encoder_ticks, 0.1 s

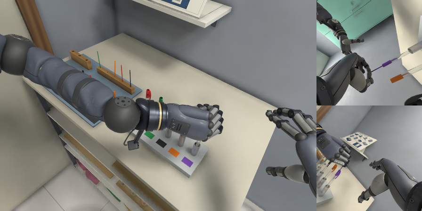R joints 28 78 -49 109 19 15 51, 537 -258 240, 54 49 -68, 50 46 73, 96, tips 15 -12 123, 21 106 124, 4 106 125, -13 107 122, -28 104 102. L joints 56 19 -88 104 -25 -40 -1, 551 -123 218, 98 -14 -15, 14 99 0, 0, tips 17 -38 106, 19 -52 108, 6 -43 69, -10 -41 62, -21 -40 56. Torso joints 816. Base. Camera 214 -182 553, 58 38 -72, 61 -79 8
2365,2930,1486,3294,2264,2224,2623,96,15,-12,123,21,106,124,4,106,125,-13,107,122,-28,104,102,2683,2267,1046,3236,1768,1596,2037,0,17,-38,106,19,-52,108,6,-43,69,-10,-41,62,-21,-40,56,816,0,0,2048

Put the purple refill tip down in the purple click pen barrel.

2365,2930,1486,3294,2264,2224,2623,96,15,-12,123,21,106,124,4,106,125,-13,107,122,-28,104,102,2650,2264,1048,3209,1720,1619,2056,0,18,-40,106,19,-50,107,6,-43,69,-10,-40,63,-21,-40,57,816,0,0,2048
